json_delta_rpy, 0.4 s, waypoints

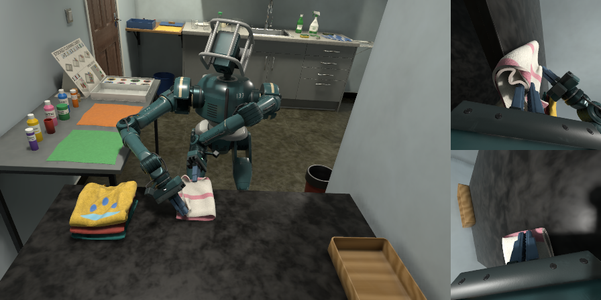R 624 -150 776, 38 60 -70, 2 -76 -65, 4. L 434 -118 774, 94 1 -34, 31 -41 86, 8. Base. Camera 1429 -74 1540, -85 6 -52, 2 100 8

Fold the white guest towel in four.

{"right": {"position": {"x": 0.7, "y": -3.3, "z": -0.3}, "rotation": {"roll": -0.4, "pitch": 0.1, "yaw": -0.1}, "grip": 0.01}, "left": {"position": {"x": 0.2, "y": 0.4, "z": 0.3}, "rotation": {"roll": -3.1, "pitch": 0.0, "yaw": 1.0}, "grip": 0.04}}
